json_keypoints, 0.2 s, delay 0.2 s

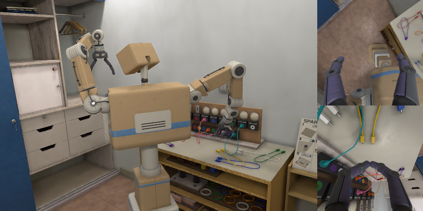R 142 -540 120, 48 7 -87, -9 100 3, 0, tips 0 -8 144, 0 6 144. L 333 197 588, 15 -1 -99, 0 -100 1, 126, tips 0 75 146, 0 -74 147. Base. Camera -1286 313 741, 93 -28 -23, -30 -95 -5
{"right": {"points": [83.9, -547.5, 224.8, 142.4, -549.5, 119.5, 140.6, -529.6, 120.1], "thumb": [0.0, -7.7, 144.1], "index": [0.0, 6.1, 144.2]}, "left": {"points": [314.3, 197.8, 706.7, 332.6, 124.1, 588.6, 332.9, 270.2, 587.7], "thumb": [0.0, 74.6, 146.0], "index": [0.0, -74.1, 146.5]}, "base": [0.0, 0.0, 0.000]}

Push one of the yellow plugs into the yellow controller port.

{"right": {"points": [82.1, -535.7, 164.1, 144.5, -539.7, 61.0, 141.6, -516.0, 61.1], "thumb": [0.0, -11.0, 145.9], "index": [0.0, 10.4, 146.3]}, "left": {"points": [314.5, 197.6, 706.7, 332.8, 124.0, 588.5, 333.1, 270.1, 587.8]}, "base": [-0.1, 0.0, 0.000]}
